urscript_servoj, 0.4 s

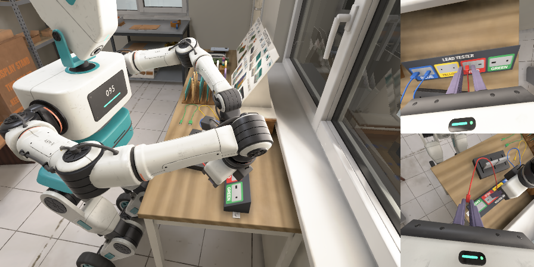R joints 101 25 -88 47 -60 107 -118, 543 -167 175, -27 36 -89, 57 81 16, 11. L joints 106 2 -113 62 -72 76 64, 572 13 65, 13 3 -99, 15 -99 -1, 25. Torso joints 224. Base. Camera 608 -594 657, -20 77 -61, 97 25 0
servoj([1.7642, 0.4390, -1.5392, 0.8267, -1.0467, 1.8607, -2.0523]) # right
rq_move(232) # right
servoj([1.8569, 0.0343, -1.9683, 1.0803, -1.2610, 1.3350, 1.1241]) # left
rq_move(205) # left
set_torso([0.224])
set_base([0.000, 0.000, 0.0000])

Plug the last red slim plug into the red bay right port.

servoj([1.7577, 0.4406, -1.5285, 0.9070, -1.0370, 1.8233, -1.9811]) # right
rq_move(254) # right
servoj([1.9762, 0.1184, -1.9449, 1.3286, -1.3141, 1.2832, 1.1887]) # left
